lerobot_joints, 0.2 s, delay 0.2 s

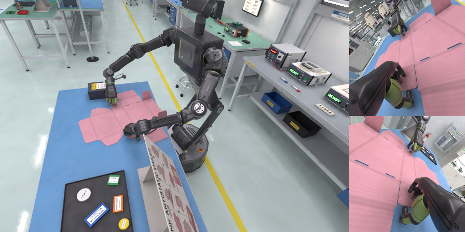R joints 54 36 -66 62 104 -55 -67, 551 -175 -2, 2 9 -100, 28 96 9, 25, tips 16 19 106, 17 75 107, 6 43 74, -10 40 66, -22 39 60. L joints 50 29 -54 56 94 -63 -70, 563 167 -3, 3 -8 -100, -24 97 -8, 25, tips 16 -19 106, 17 -75 107, 6 -44 74, -10 -40 66, -22 -39 60. Torso joints 450. Base. Camera 809 883 855, -44 -59 -67, -84 54 8
{"right_j1.pos": 53.8, "right_j2.pos": 35.7, "right_j3.pos": -66.4, "right_j4.pos": 61.9, "right_j5.pos": 103.5, "right_j6.pos": -54.7, "right_j7.pos": -67.5, "right_grip.pos": 26, "right_thumb_x.pos": 15.9, "right_thumb_y.pos": 19.2, "right_thumb_z.pos": 106.0, "right_index_x.pos": 16.7, "right_index_y.pos": 74.7, "right_index_z.pos": 107.3, "right_middle_x.pos": 6.0, "right_middle_y.pos": 43.4, "right_middle_z.pos": 74.0, "right_ring_x.pos": -9.9, "right_ring_y.pos": 40.1, "right_ring_z.pos": 66.3, "right_little_x.pos": -21.7, "right_little_y.pos": 39.0, "right_little_z.pos": 59.7, "left_j1.pos": 50.5, "left_j2.pos": 29.5, "left_j3.pos": -53.6, "left_j4.pos": 56.1, "left_j5.pos": 93.5, "left_j6.pos": -62.7, "left_j7.pos": -70.3, "left_grip.pos": 26, "left_thumb_x.pos": 16.0, "left_thumb_y.pos": -19.1, "left_thumb_z.pos": 106.1, "left_index_x.pos": 16.6, "left_index_y.pos": -74.6, "left_index_z.pos": 107.5, "left_middle_x.pos": 5.8, "left_middle_y.pos": -43.7, "left_middle_z.pos": 74.3, "left_ring_x.pos": -9.9, "left_ring_y.pos": -40.2, "left_ring_z.pos": 66.0, "left_little_x.pos": -21.7, "left_little_y.pos": -39.0, "left_little_z.pos": 59.6, "t1.pos": 449.7, "forward.pos": 0.0, "left.pos": 0.0, "turn_left.pos": 0.0}

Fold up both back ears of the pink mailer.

{"right_j1.pos": 53.7, "right_j2.pos": 34.9, "right_j3.pos": -66.5, "right_j4.pos": 61.7, "right_j5.pos": 103.2, "right_j6.pos": -54.3, "right_j7.pos": -67.1, "right_grip.pos": 26, "right_thumb_x.pos": 17.7, "right_thumb_y.pos": 19.3, "right_thumb_z.pos": 106.4, "right_index_x.pos": 16.7, "right_index_y.pos": 74.8, "right_index_z.pos": 107.3, "right_middle_x.pos": 6.0, "right_middle_y.pos": 44.2, "right_middle_z.pos": 74.2, "right_ring_x.pos": -9.9, "right_ring_y.pos": 40.1, "right_ring_z.pos": 66.3, "right_little_x.pos": -21.4, "right_little_y.pos": 39.0, "right_little_z.pos": 59.0, "left_j1.pos": 50.4, "left_j2.pos": 28.8, "left_j3.pos": -53.7, "left_j4.pos": 55.8, "left_j5.pos": 93.3, "left_j6.pos": -62.3, "left_j7.pos": -70.1, "left_grip.pos": 26, "left_thumb_x.pos": 17.2, "left_thumb_y.pos": -19.7, "left_thumb_z.pos": 106.2, "left_index_x.pos": 16.2, "left_index_y.pos": -74.6, "left_index_z.pos": 107.5, "left_middle_x.pos": 5.8, "left_middle_y.pos": -43.7, "left_middle_z.pos": 73.6, "left_ring_x.pos": -9.9, "left_ring_y.pos": -40.2, "left_ring_z.pos": 65.3, "left_little_x.pos": -21.4, "left_little_y.pos": -39.0, "left_little_z.pos": 58.9, "t1.pos": 449.4, "forward.pos": 0.1, "left.pos": 0.1, "turn_left.pos": 0.0}
